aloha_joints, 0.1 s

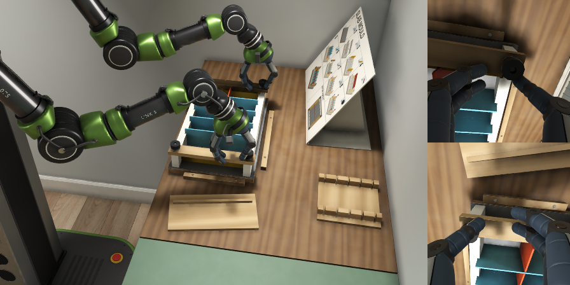R joints -27 20 88 -12 -66 -163, 608 23 958, 5 1 -100, -98 -19 -5, 34, tips 0 -27 146, 12 24 147, -12 25 146. L joints 18 19 89 10 -66 165, 637 379 958, 5 1 -100, 100 6 5, 35, tips 0 28 146, 12 -24 146, -12 -25 147. Torso joints 711. Base. Camera 739 -953 1833, -14 75 -64, 98 18 0
[0.313, 0.331, 1.550, 0.181, -1.152, 2.882, 0.28, 0.000, 0.028, 0.146, 0.012, -0.024, 0.146, -0.012, -0.025, 0.147, -0.478, 0.342, 1.533, -0.216, -1.154, -2.843, 0.27, 0.000, -0.027, 0.146, 0.012, 0.024, 0.147, -0.012, 0.025, 0.146, 0.711, 0.000, 0.000, 0.000]

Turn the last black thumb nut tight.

[0.330, 0.273, 1.631, 0.193, -1.179, 2.869, 0.26, 0.000, 0.026, 0.146, 0.012, -0.024, 0.146, -0.012, -0.025, 0.146, -0.522, 0.394, 1.456, -0.236, -1.136, -2.802, 0.24, 0.000, -0.024, 0.145, 0.012, 0.024, 0.147, -0.012, 0.025, 0.146, 0.711, 0.000, 0.000, 0.002]
